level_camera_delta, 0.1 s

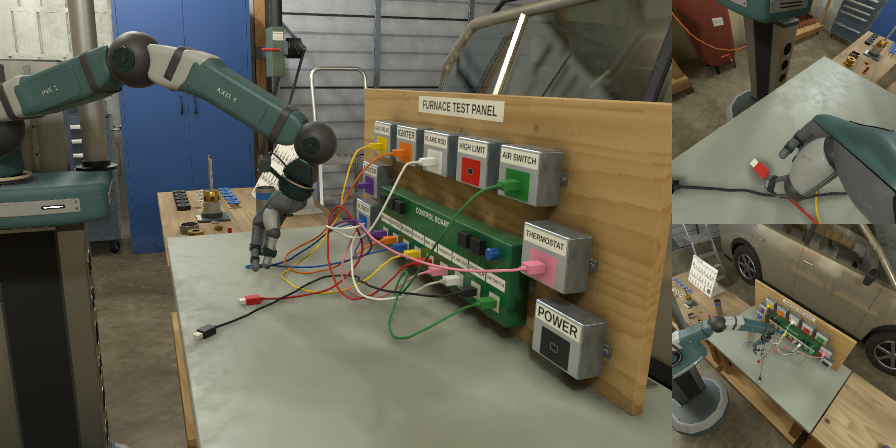R -134 326 1010, -13 86 -49, -52 36 78, 18, tips 15 24 124, 15 70 125, 7 44 74. Base. Camera 395, 0 24 97, 100 0 0

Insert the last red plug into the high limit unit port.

R498513508508487511500t500500500i500501500m500500500 B500500500
